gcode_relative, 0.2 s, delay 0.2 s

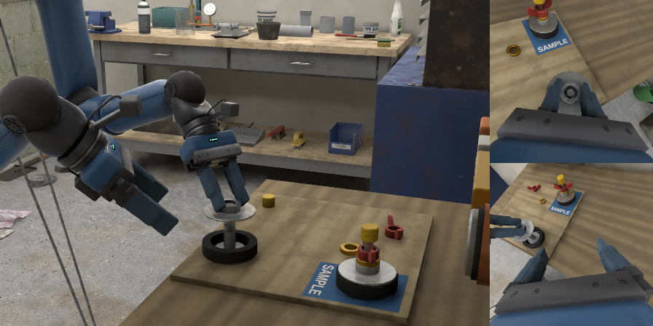R 478 -273 986, 63 35 -69, 44 -89 -5, 94. L 523 -50 915, 49 -46 -74, -68 -74 0, 37. Camera 781 -1082 1331, -21 93 -31, 98 22 0

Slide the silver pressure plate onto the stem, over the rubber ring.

T2 G91 G1 X0.0 Y-0.2 Z-19.9 A0.0 B0.0 C0.0 S0.4
